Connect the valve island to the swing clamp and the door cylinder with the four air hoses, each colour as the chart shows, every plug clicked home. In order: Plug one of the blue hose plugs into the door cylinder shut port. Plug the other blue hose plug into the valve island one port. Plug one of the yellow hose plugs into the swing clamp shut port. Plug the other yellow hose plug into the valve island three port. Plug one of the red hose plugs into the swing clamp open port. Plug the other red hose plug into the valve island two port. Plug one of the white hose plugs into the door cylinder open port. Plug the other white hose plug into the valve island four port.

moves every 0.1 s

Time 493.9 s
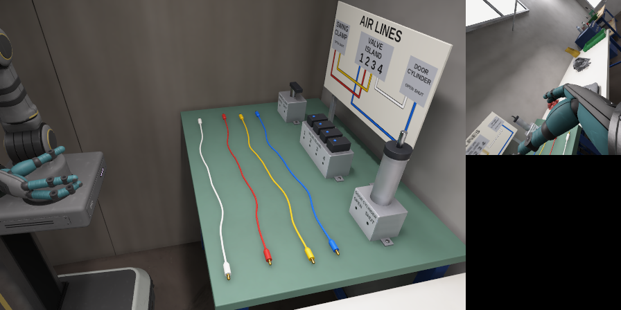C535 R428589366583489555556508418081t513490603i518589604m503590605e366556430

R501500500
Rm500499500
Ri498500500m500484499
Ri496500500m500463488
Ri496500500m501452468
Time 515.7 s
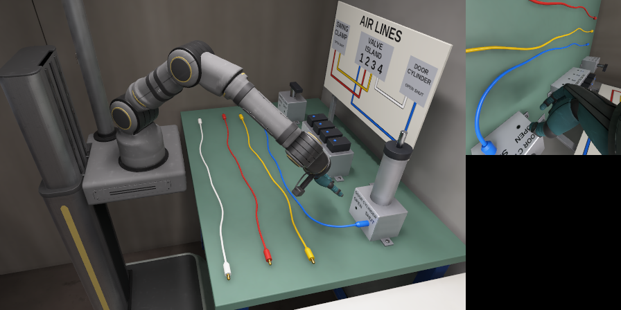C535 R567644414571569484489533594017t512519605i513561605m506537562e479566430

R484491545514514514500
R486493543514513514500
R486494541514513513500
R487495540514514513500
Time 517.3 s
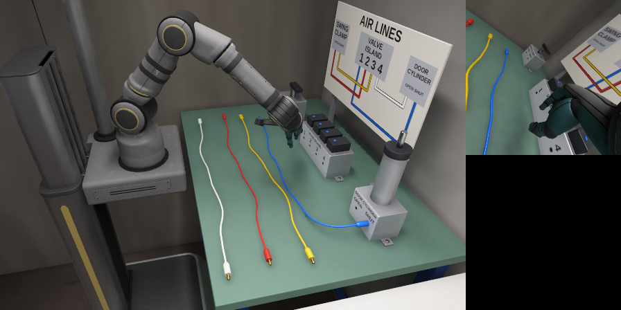C535 R549641469510598515552482583017t512519605i513561605m506537562e471554447

R491502535513514513500
R491503535514514513500
R490504536514514512500
R490504535514514512500
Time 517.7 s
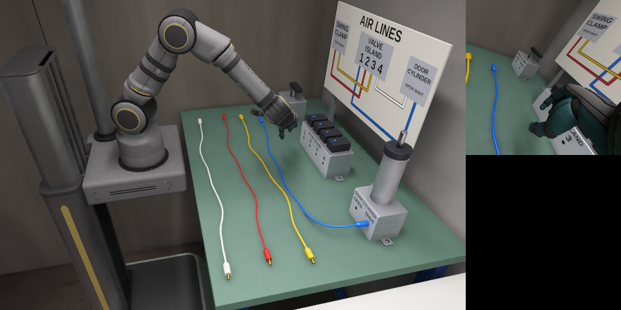C535 R545642481499596529567479571017t512519605i513561605m506537562e471553450

R490504536513513512500
R490505537513513513500
R490506538513514513500
R490507538513514513500
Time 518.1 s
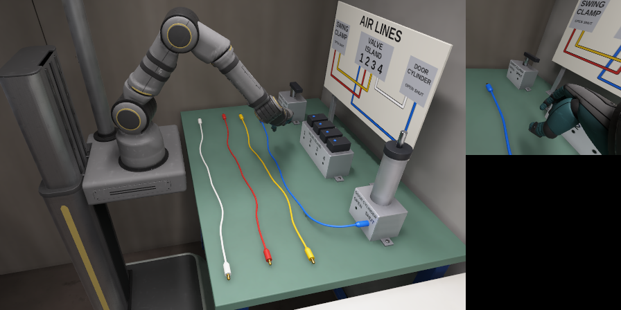C535 R541644496490588547582481553017t512519605i513561605m506537562e471553452

R489508539514514513500
R489509540514514513500
R488511543513514513500
R488512545513514512500
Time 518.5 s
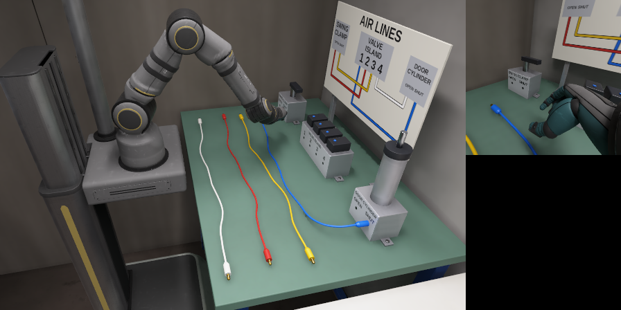C535 R537647512486577562593488536017t512519605i513561605m506537562e473555455

R487515547513514512500
R488518546513513511500
R489520543511512511500
R491521537509509508500
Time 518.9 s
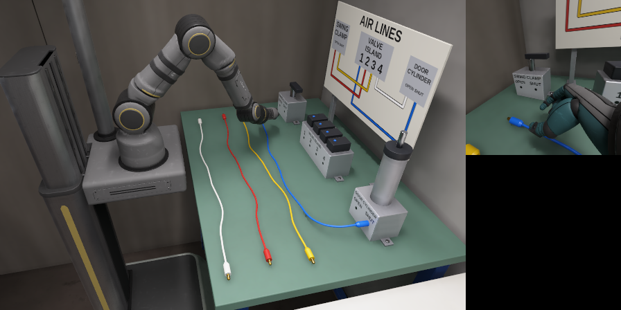C535 R532653528486565575598498520017t512519605i513561605m506537562e478559460

R493520528505506505500
R496516519
hold
hold
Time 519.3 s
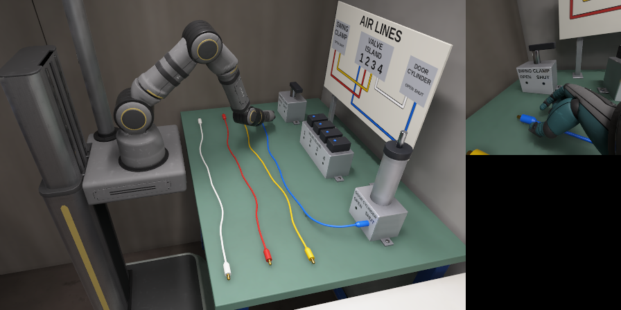C535 R531658535487562577599500516017t512519605i513561605m506537562e482564465

hold
R500500499
hold
R500501502
R499503507501500500500
R499507512
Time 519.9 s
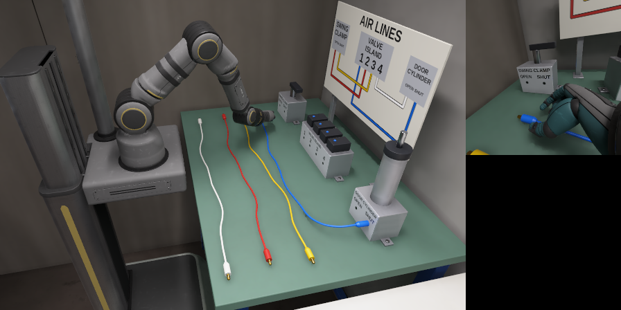C535 R531659536488562578599500516017t512519605i513561605m506537562e482565466

R499510514501499500500
R499511513
R499511508
R499508505
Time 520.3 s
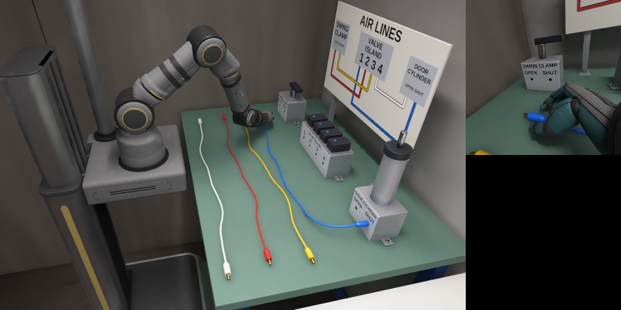C535 R530663540487561578599500517017t512519605i513561605m506537562e484568469

hold
R500501500
hold
Rt500505500i500495500
hold
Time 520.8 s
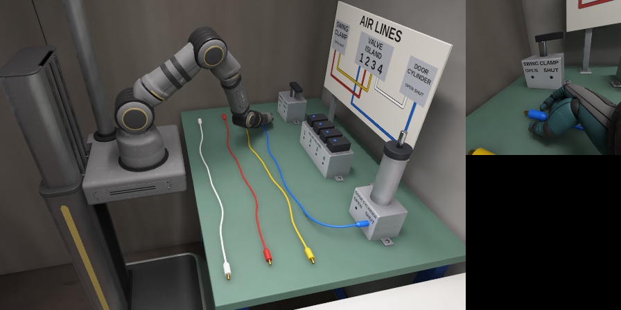C535 R530664541487561578599500517016t513519605i513560605m506537562e485569469

Rt499505500
Rt499505500i500495500
Rt499504500i500495500
Rt499505500i500495500
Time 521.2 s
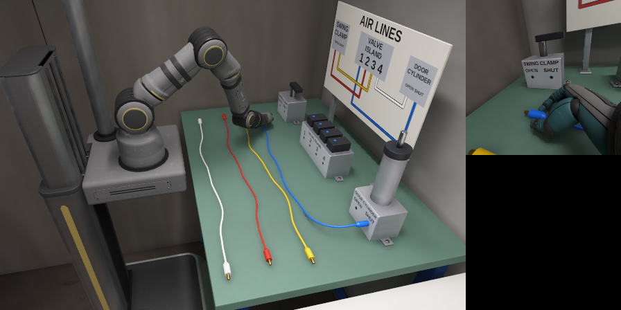C535 R530664541487561578599500517008t513525605i513554605m506537562e485569470

Rt499505500i500495500
Rt499506500i501495500
Rt499503499i500497499
Rt500508497i501492497m500500499
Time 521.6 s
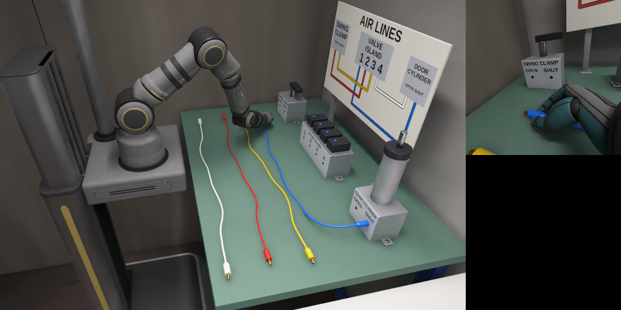C535 R530664541487561578599500517004t514528605i513552606m506537562e485569469

Rt500512495i502488495m500500497
Rt500509497i502492497
Rt500506498i501496499m500500497
Rm500500497
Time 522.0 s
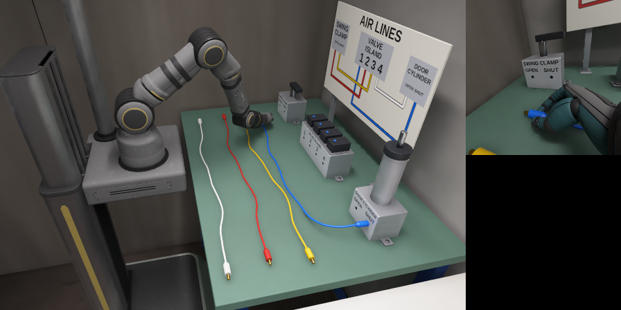C535 R530664541487561578599500517003t514528605i514551605m506537559e485569470

Ri500495499
Rt499505498m500500497
hold
hold
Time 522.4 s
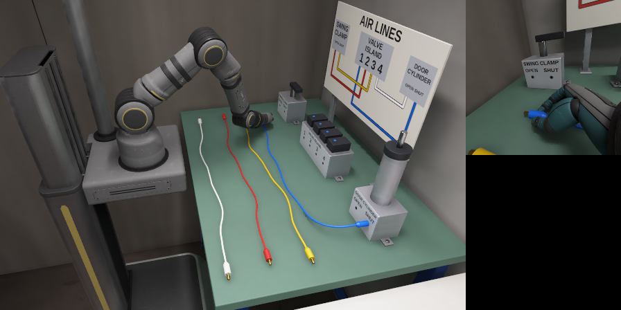C535 R530664541487561578599500517004t513528604i513552606m506537556e485569470

R499494495t500507499i501493498
R497488490500502501500t500508498i501492497m500500499
R494482486500506501500t501508498i501491497m500500498
R492479483501511502500t501509497
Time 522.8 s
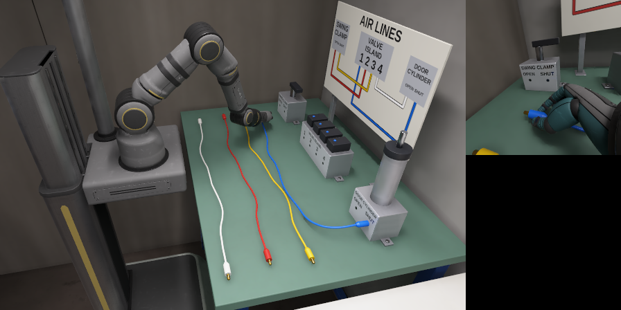C535 R529660537490561578599501512003t513528604i513551605m506537554e482566468

R490477481501516502500
R489476479501519502500t501510497i501491497m500501499
R489476479501521502500t502512496i502489496
R490476480501522503500t502513496i502487496
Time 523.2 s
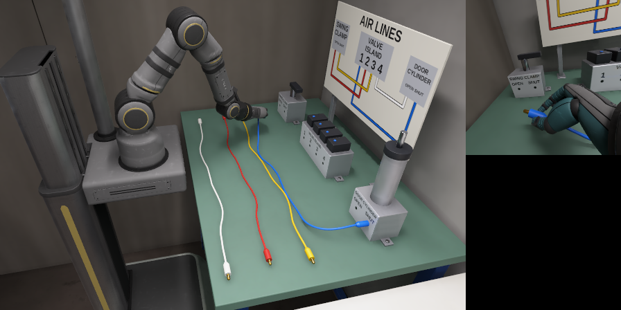C535 R526651530507560580599503489003t513528604i513551605m506538553e472556468

R492478483501523503500t502515495i503485495
R494479485501523503500t502517494i503484494
R496481486501523503500t502519493i503482492
R496483485501522503500
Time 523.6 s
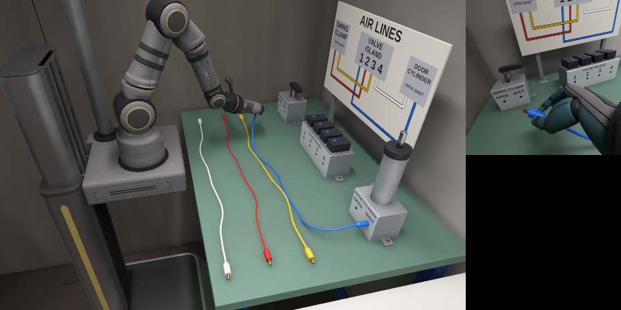C535 R524644525527559576592507462003t513529604i513550605m506538553e461549469

R496485484501522503500
R495487481500523503500
R496489477500523503500
R498493473501523503500
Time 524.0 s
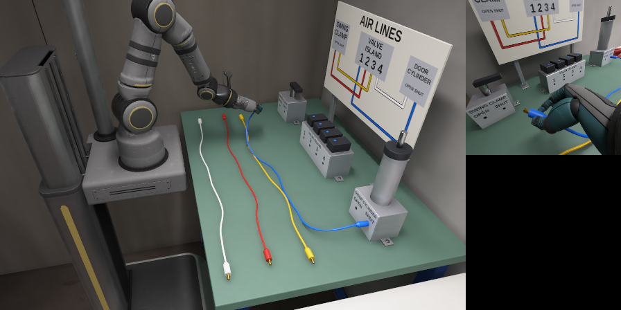C535 R523639517544560567578511439003t513529604i513550605m506538553e453546468

R502499469501523503500
R507504466501523503500
R513510464501523503500
R517515463501523503500t502516494i503485494m500500499
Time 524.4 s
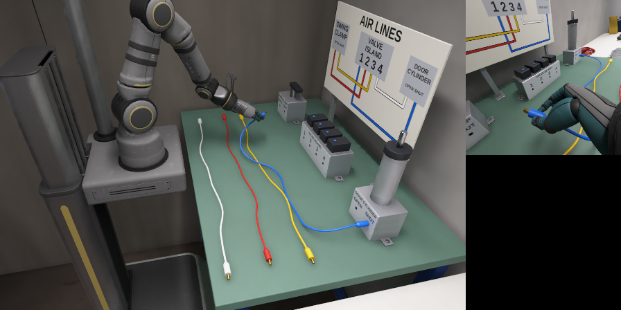C535 R526641505559561553558514419003t514529604i513550605m506538553e452546468

R521520464501522503500t501511497i501491497
R525523466501522503500t501509498i501493498
R533524473501521503500
R540524481500520503500t501509497
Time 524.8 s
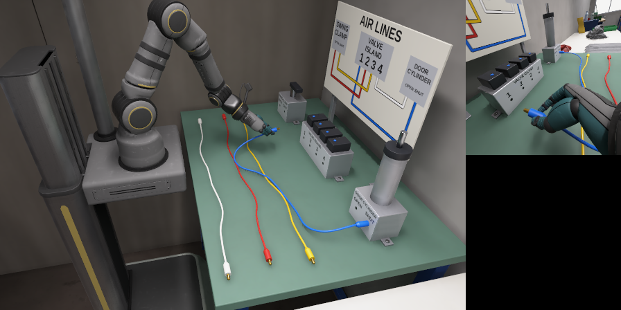C535 R536649494569563537534517407004t514528605i513551605m506538552e461550472

R542521491500516502500t501510497i501491497
R539516498500511501500t501512496i502488496
R532510501501506501500t501513495i502487495
R524506502t502515494i503485494
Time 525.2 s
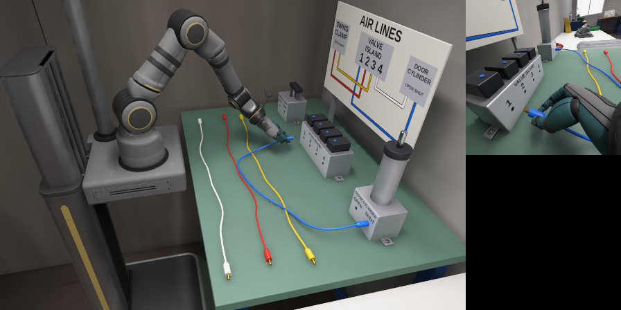C535 R550655492572564527521518404003t514529604i513551605m506538552e472559476

R514503501t502517494i503483494
Rt501511496i502489496
Rt501508498i501492498
R500499500
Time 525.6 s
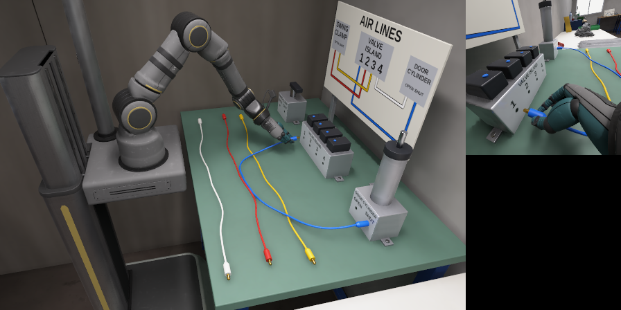C535 R552655493572564527521518404004t514528605i513551605m506538552e474560476

hold
Rt500509497
hold
R501500500499500501500
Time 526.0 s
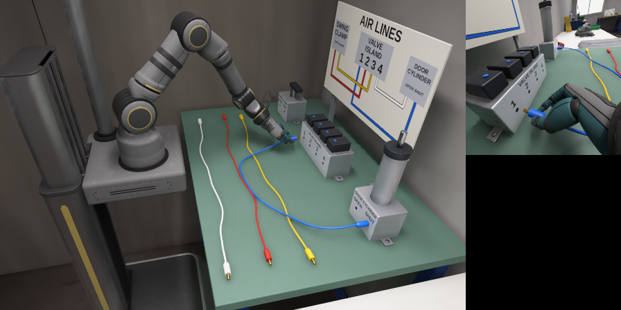C535 R552655493572564528521518404003t514529604i513551606m506538552e474560476

R502500500499499504500
R502500500498498507500
R502499500498498509500
R502499500498499508500
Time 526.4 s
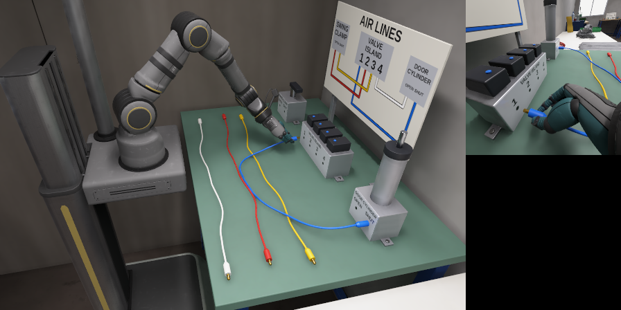C535 R552656493566570527521517404003t514529604i513551606m506538552e474560475

hold
hold
hold
hold
R504499499500500502500
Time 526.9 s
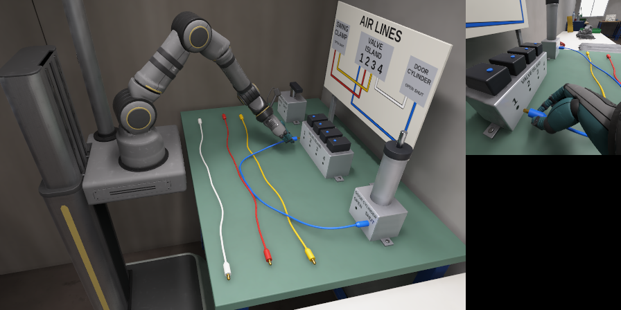C535 R552656493564572527520517404003t514529604i513551606m506538552e474560475

R506499500500501504500
R508499500500501504500
R508499501
R507499501
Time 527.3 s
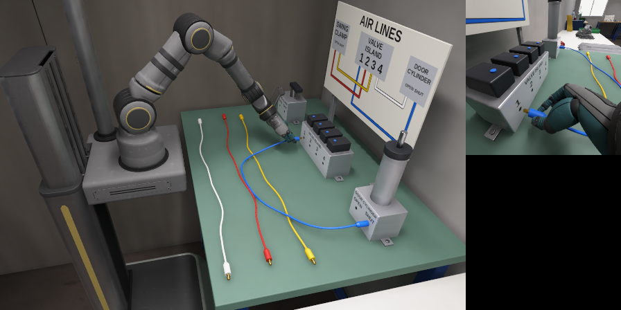C535 R555656493561575526519518403003t514529604i513551606m506538552e476561474

R506499501
R506500500t502508498i501491497
R506499501
R506499501
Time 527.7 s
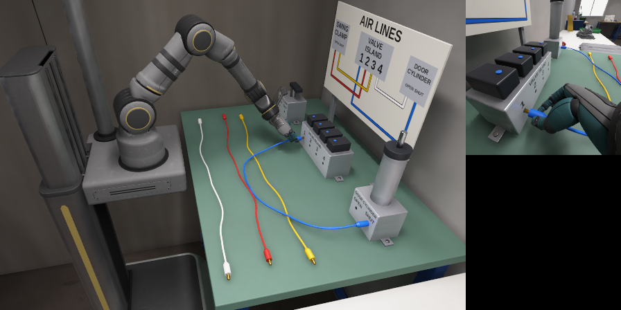C535 R557656494561575526519518403004t514528604i513551606m506538552e477562474

R507498502
R507499502t502511497i502490497
R507499502t502513496i502488496
R505500501t502514495i502486495
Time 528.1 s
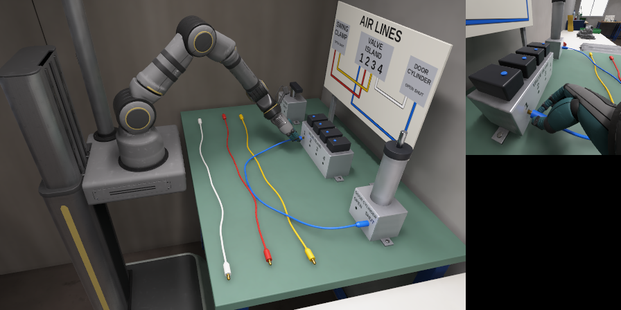C535 R558655495561575526519518403003t513529604i513551605m506538552e478563474

Rt503515495i503484494
Rt503517494i503482493
Rt504517493i504481492
hold
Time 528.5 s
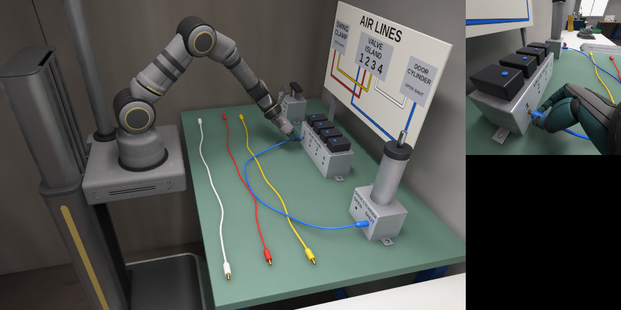C535 R558655495561575526519518403002t513530604i515551605m506538552e478563474

hold
R500501499t500511496i495493497
R497499498t501509496
Rt500495503i493505503m499498510
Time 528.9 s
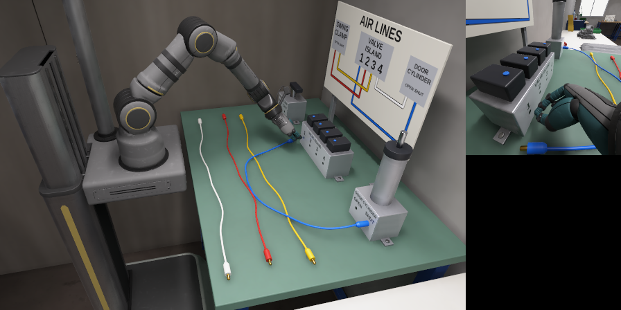C535 R559655495561575526519518403000t510539601i516543603m506538552e478563474

Rt502496503i497502502
R500499499t503498503i499500502
Rt502502501i500497500
Rt502503499i501496498
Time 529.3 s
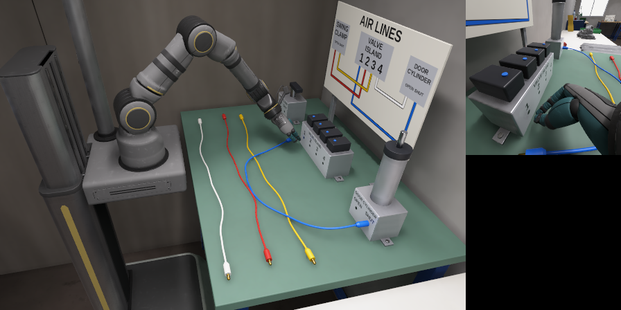C535 R559655494561575526519518403000t512535605i514545606m505536562e477563474

R500500500t501500499i500498499
Rt501494500i500506500
Rt501488500i499512500
Rt500488500i499513500
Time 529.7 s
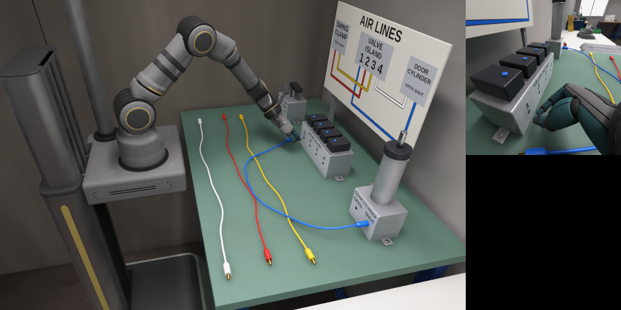C535 R558655495561575526519518403000t513530604i514548605m505536562e477563474

Rt500491500i499509500
hold
hold
hold
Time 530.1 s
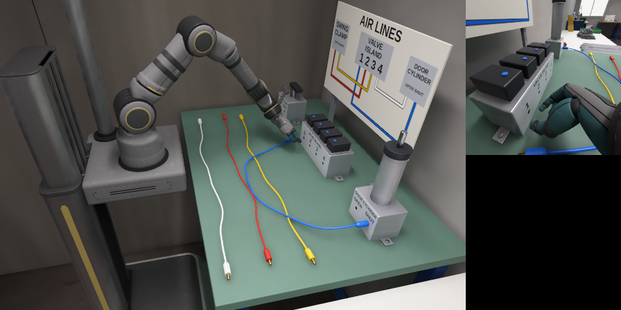C535 R558655495561575526519518403012t513522604i513557605m505536562e477563474

R495496499t500497500i500503500
R488491499
R484489501499496498500
R484493502498491495500
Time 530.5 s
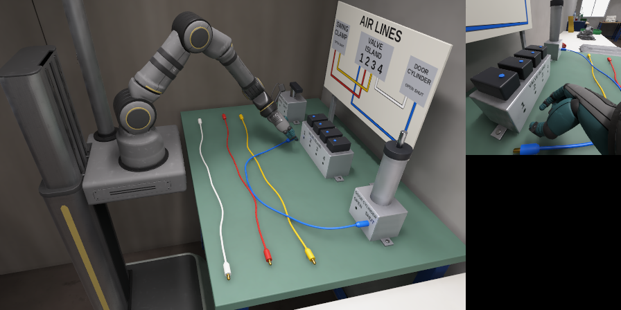C535 R554652495562574527522517404016t513519604i513560605m505536562e475560473

R487498503497486492500
R488501503497483490500
R490503503497482489500
R490504504497481488500
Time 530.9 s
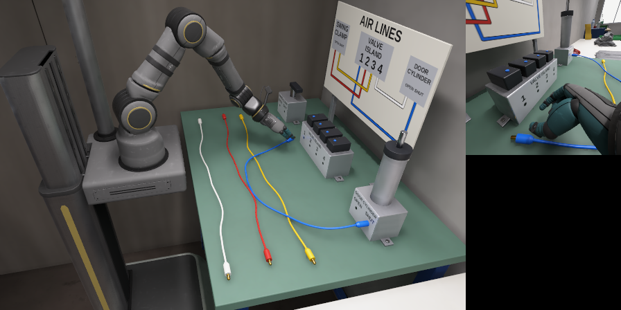C535 R550652496564568537542509410016t513519604i513560605m505536562e471557474

R491506504497482489500
R493506505497483490500
R495510506498488493500
R497513508499493496500
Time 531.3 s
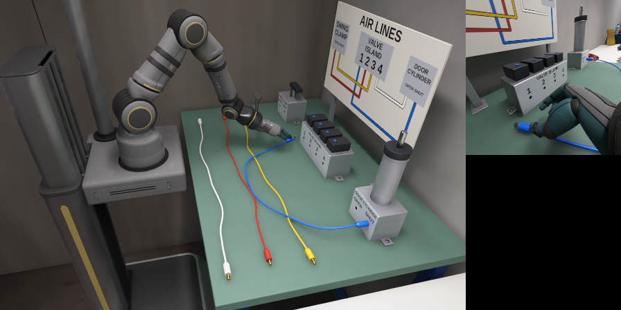C535 R548655499563562547559501419016t513519604i513560605m505536562e472558475

R499512507
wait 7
R501500499
hold
hold
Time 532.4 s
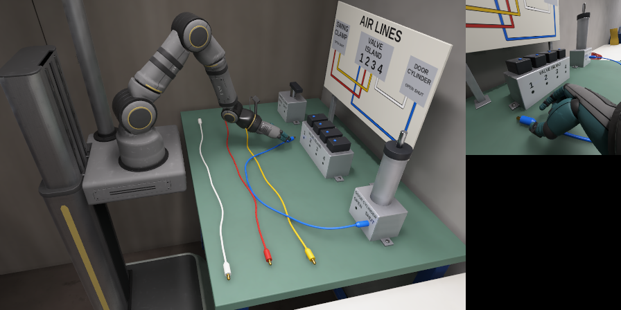C535 R548658500563561547560500420016t513519604i513560605m505536562e474561477

hold
R504503503
R509506506
R512510509
R512513508499500500500
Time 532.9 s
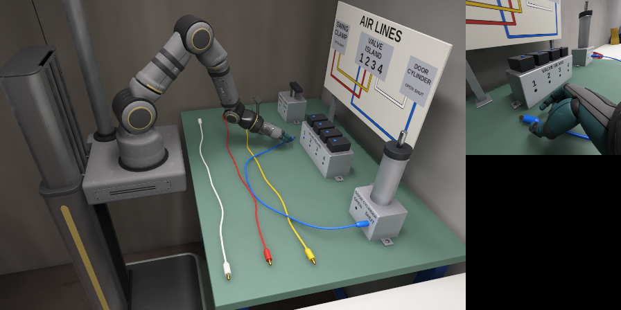C535 R550660502563561547560500420016t513519604i513560605m505536562e476563478

R509513506
R506510504
R503506502
hold
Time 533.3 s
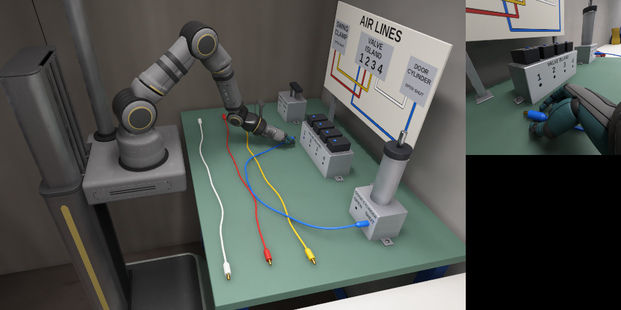C535 R553664504563562547560499420016t513519604i513560605m505536562e478567480

hold
Rt499502500i499497500
Rt499505500i499495500
Ri500495500
Ri500494500
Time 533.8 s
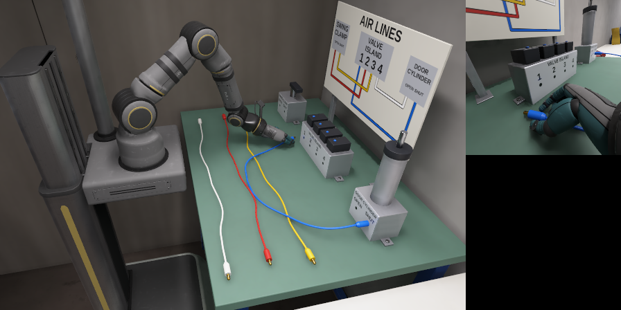C535 R553664504563562547560499420011t513523604i513557606m505536562e478567480

Rt499504500i500494500
Ri500494500
Rt499503500i500493500
Rt500504500i501493500
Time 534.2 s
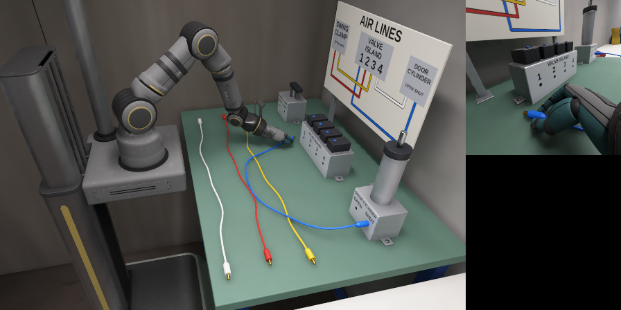C535 R553664504563562547560499420006t513525604i513551606m505536562e478567480

Rt499502500i500496499
Rt500504499i501494498
Rt500509497i501490496m500500498
Rt500512496i502487495m500500497
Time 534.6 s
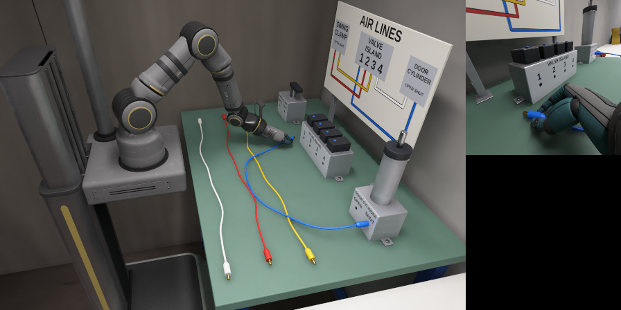C535 R553664504563562547560499420004t514526604i513549606m505536561e478567480

hold
Rt500513496m500500497
hold
Rm500500497
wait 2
R495497496t501518494i503483493m500500497
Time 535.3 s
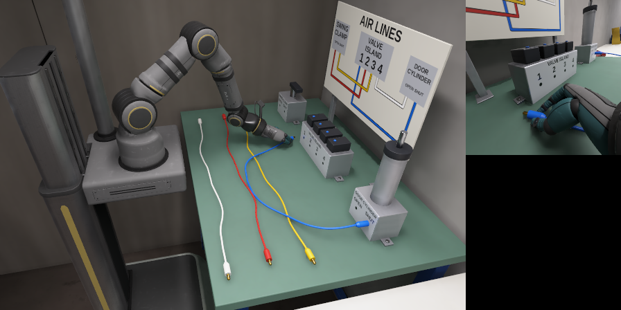C535 R553664504563562547560500420004t514526604i513548605m505537557e478567480

R490494492501502500500t501519493i503482492
R487490489502506501500t501517495i503484494
R487489487504510503500t501511497i501489496m500501498
R488488487505515504500t503508498i497491497
